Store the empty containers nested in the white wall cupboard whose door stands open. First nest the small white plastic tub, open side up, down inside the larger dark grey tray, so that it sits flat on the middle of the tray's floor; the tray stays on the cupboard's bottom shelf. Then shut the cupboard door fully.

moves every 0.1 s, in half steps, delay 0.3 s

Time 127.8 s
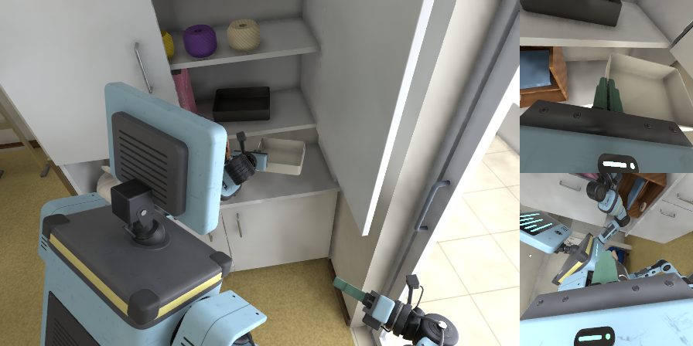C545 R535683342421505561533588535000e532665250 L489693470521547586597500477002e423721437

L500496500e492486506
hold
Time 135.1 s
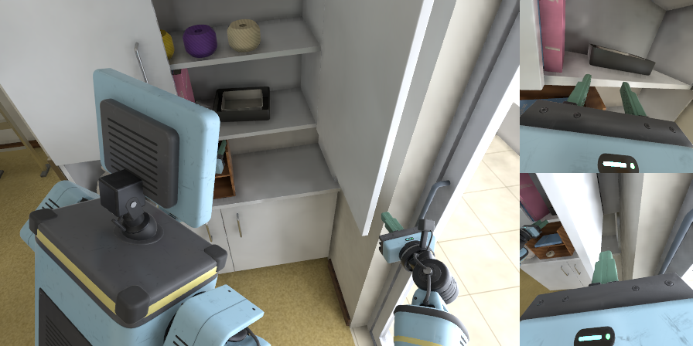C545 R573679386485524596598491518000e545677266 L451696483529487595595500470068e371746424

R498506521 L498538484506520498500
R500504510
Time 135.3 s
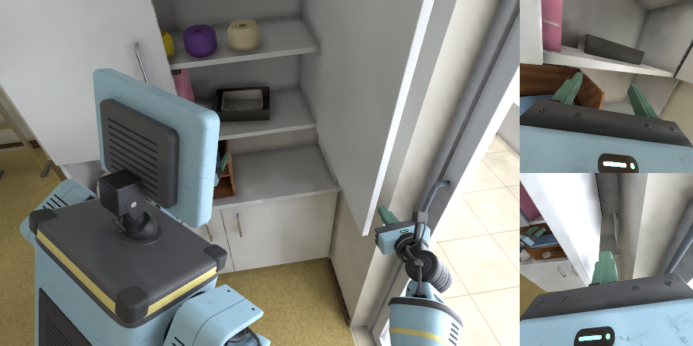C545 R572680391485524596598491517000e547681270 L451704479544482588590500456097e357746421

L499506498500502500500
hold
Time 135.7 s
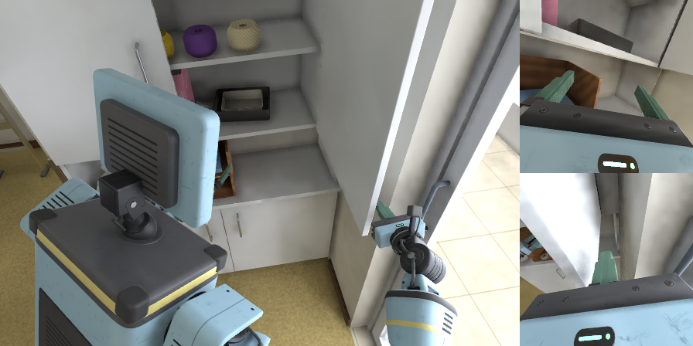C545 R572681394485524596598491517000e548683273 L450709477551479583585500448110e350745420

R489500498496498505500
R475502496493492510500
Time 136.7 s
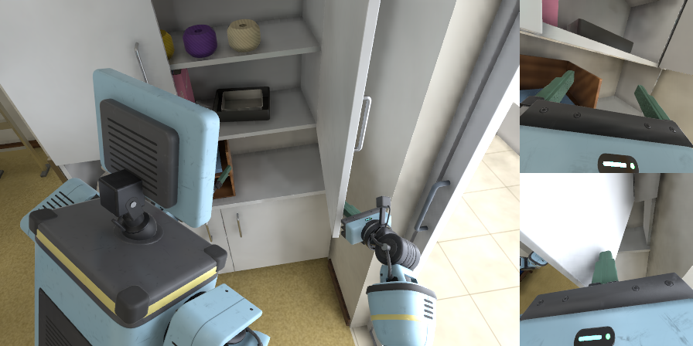C545 R541681397461530587592506539000e549683275 L450709477551480583585500448110e350745420

R387498542498486504500
R393498548498490504500
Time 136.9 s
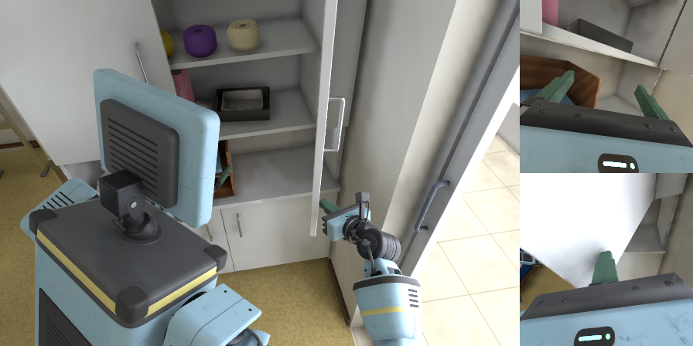C545 R529681400454530584589508546000e551684280 L450709477551480583585500448110e350745420

R397498552498494504500
R399498558497496502500
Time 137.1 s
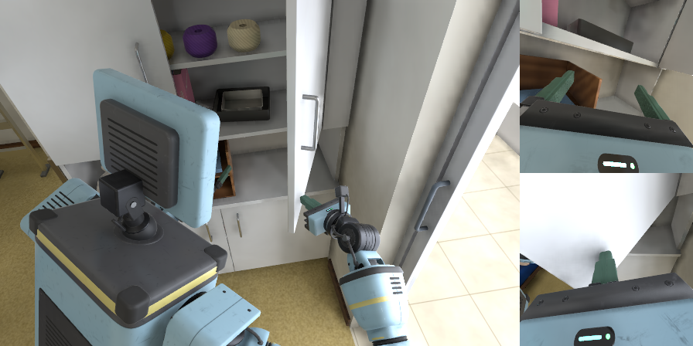C545 R516681404449530581586510550000e552687287 L450709477551480583585500448110e350745420

R402498566498498504500e504496605
R408500571498502504500
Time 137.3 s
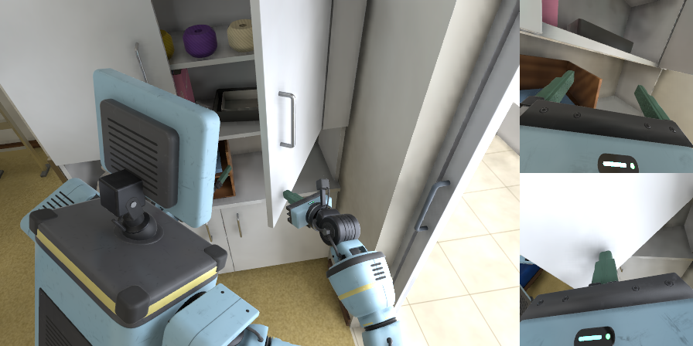C545 R505681410447530579585511552000e554688296 L450709477551480583585500448110e350745420

R415500574498506504500
R420500580498508504500
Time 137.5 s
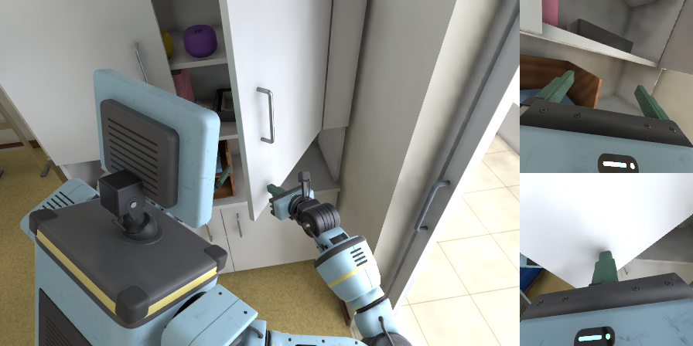C545 R494681417446531578584513553000e554688308 L450709477551480583585500448110e350745420

R428498587498510504500
R431500592496514505500
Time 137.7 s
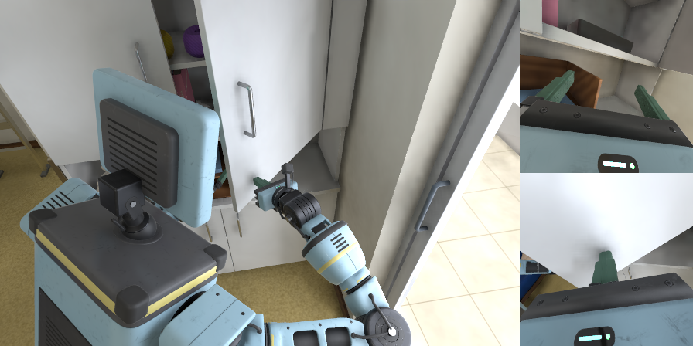C545 R485681425447530579585514552000e553688320 L450709477551480583585500448110e350745419

R438498594496518505500e446512611
R444498595498520504500e436506608
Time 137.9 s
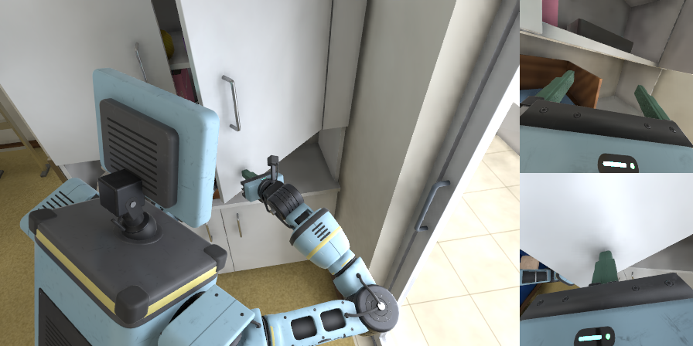C545 R477680434449530580586516549000e549689333 L450709477551480584585500448110e350745419

R451500594498522504500e432508596 L500500500
R460502593498522504500e429508586
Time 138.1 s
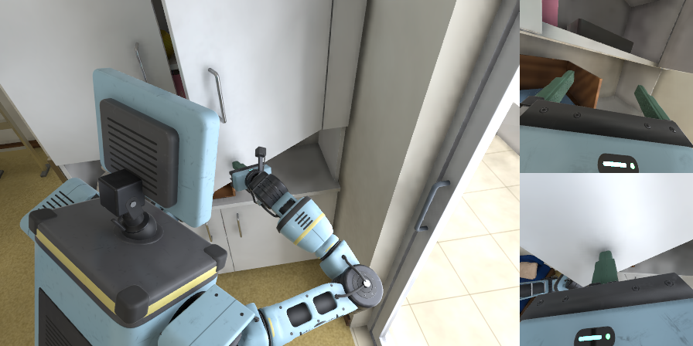C545 R470680445453531583588518543000e544690345 L450709477551480584585500448110e350745419

R469500588498524504500e431504574
R476502581498524504500
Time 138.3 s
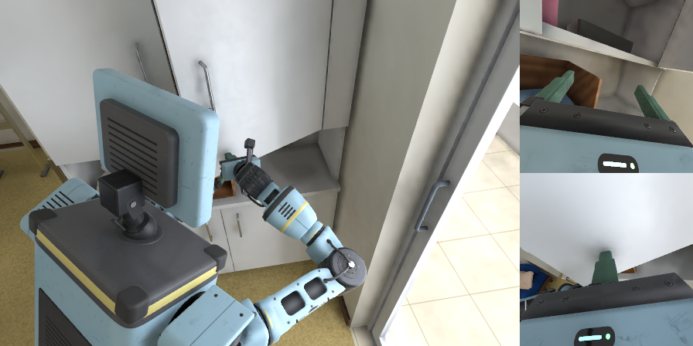C545 R464680455459531586591519537000e537691356 L450709477551480584585500448110e350745420

R482500573500522503500
R488502567500522503500
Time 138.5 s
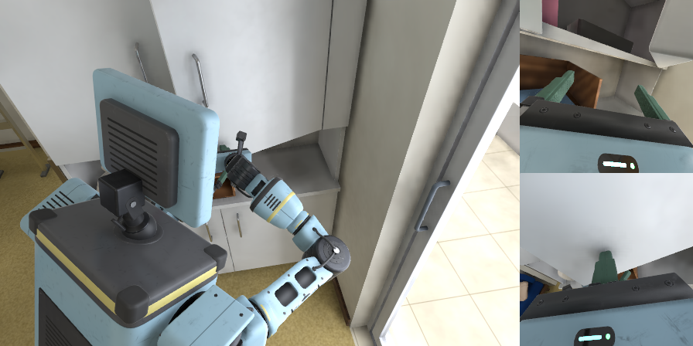C545 R460680464466531589593521529000e529691364 L450709477551480584585500448110e350745420

R493502560498522501500
R495502556497520502500
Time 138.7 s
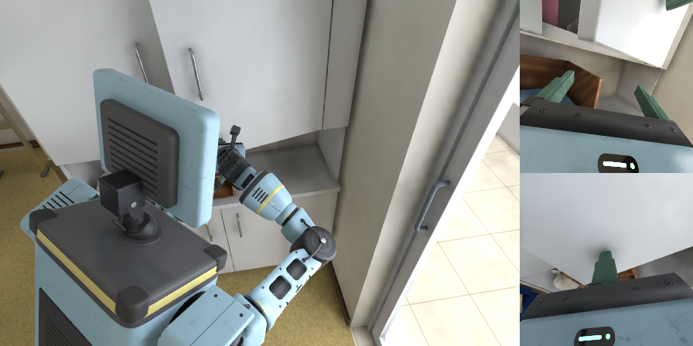C545 R457680472472530591595522522000e522691370 L450709477551480583585500448110e350745420

R497502552500518503500
R499502546500516503500
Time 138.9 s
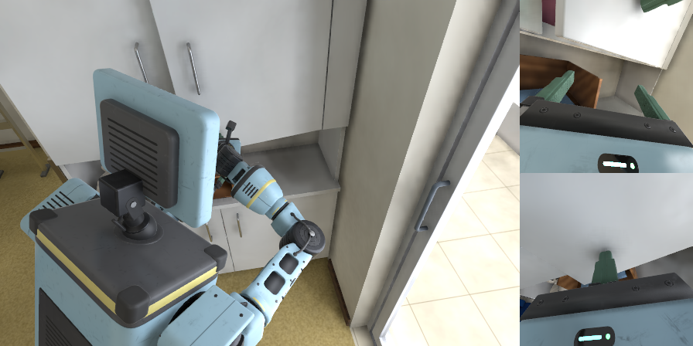C545 R456680479479531593596522514000e516691375 L450709477551480583585500448110e350745420

R500502533498512501500
R502500519500508500500
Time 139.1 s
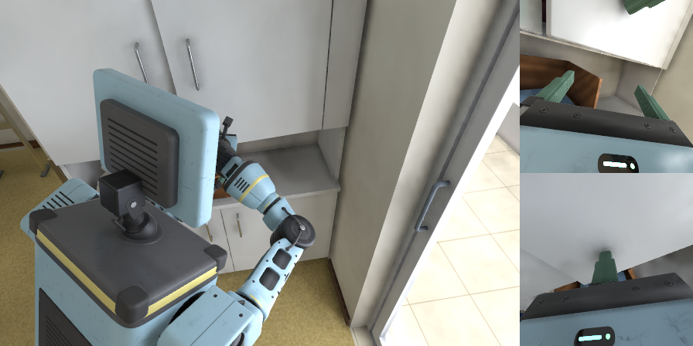C545 R455680485485531594597523508000e510690378 L450709477551480583585500448110e350745420

R502498513
R504496499501502502518
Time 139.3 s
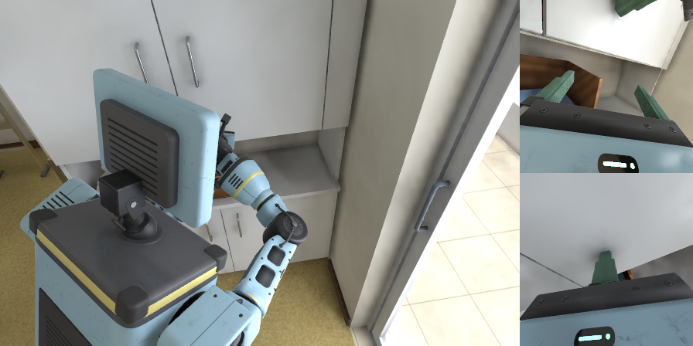C545 R455680487489532594597524503000e507690380 L451709477551479583585500448110e350745420

R508492477
R506488451502500499540e534502482
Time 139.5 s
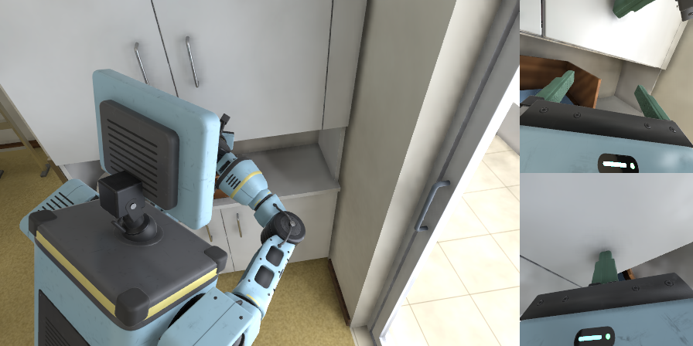C545 R455680487491531594597524502000e507690380 L450709477551480583585500448110e350745420

R510492437502500499540
R510492437500500500540
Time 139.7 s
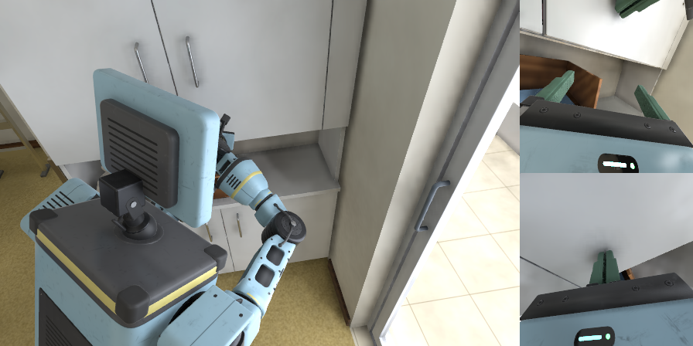C545 R455679485491531595597524502018e508690379 L450709478551480583585500448110e350745420

R511494442498500501540
R508494447498500501540
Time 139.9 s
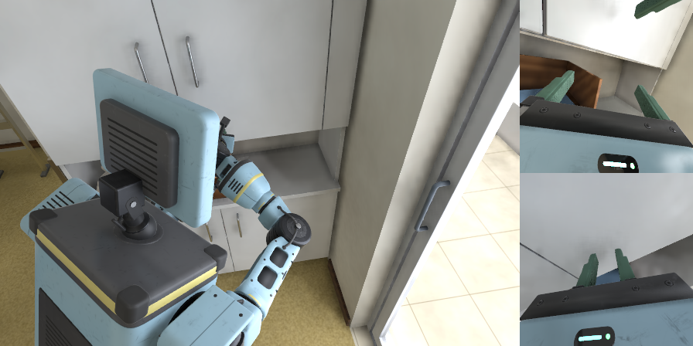C545 R456678478491530595597524502047e513691377 L450709477551480583585500448110e350745420

R506496458500500500535
R504498475
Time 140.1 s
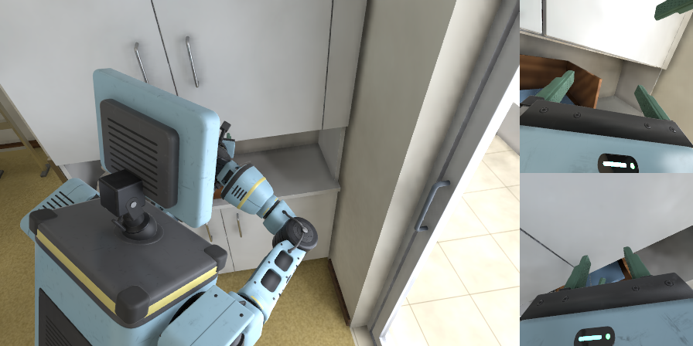C545 R457677472491530595597524502075e516692374 L450709477551480583585500448110e350745420

R502500489
hold
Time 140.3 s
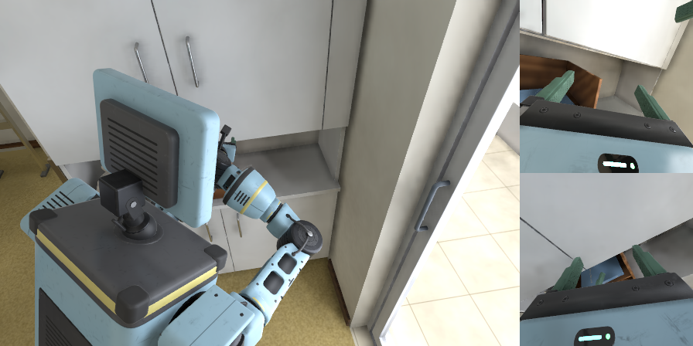C545 R458676467491530595597524502104e518693373 L450709477551480583585500448110e350745420

hold
hold
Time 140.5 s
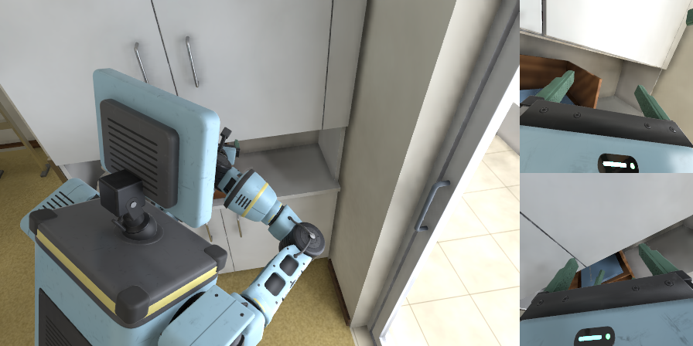C545 R458676465491530595597524502110e519693372 L450709477551480583585500448110e350745420

hold
hold
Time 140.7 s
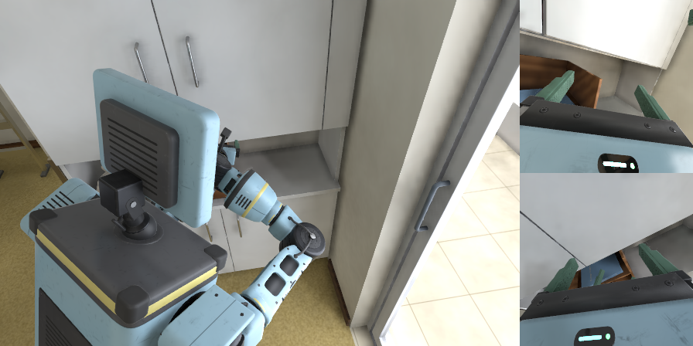C545 R458676465491530595597524502110e519693372 L450709477551480583585500448110e350745420

hold
hold
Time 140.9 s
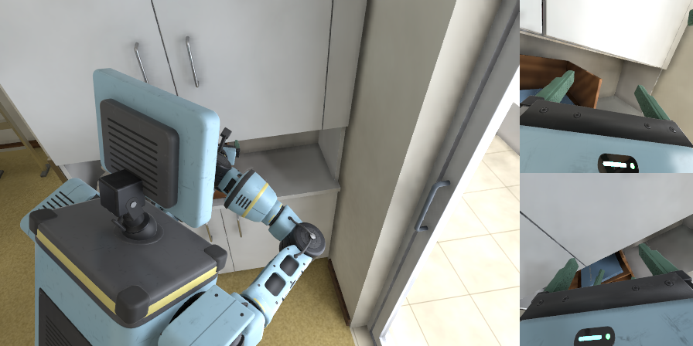C545 R458676465491531595597524502110e519693372 L450709477551480583585500448110e350745420

hold
hold
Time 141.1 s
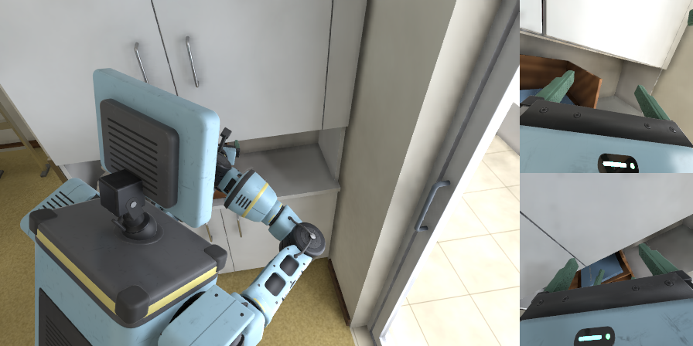C545 R458676465491531595597524502110e519693372 L450709477551480583585500448110e350745420

hold
hold
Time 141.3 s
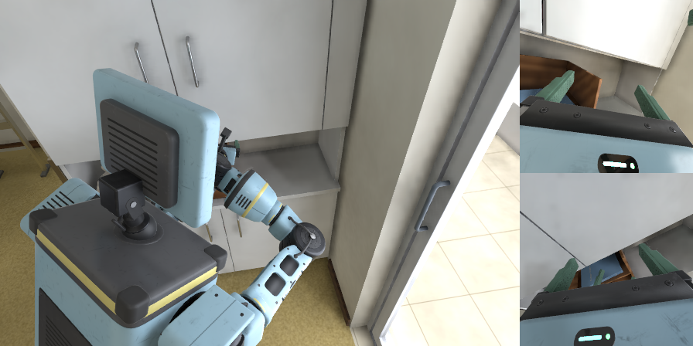C545 R458676465491531595597524502110e519693372 L450709477551480583585500448110e350745420

done
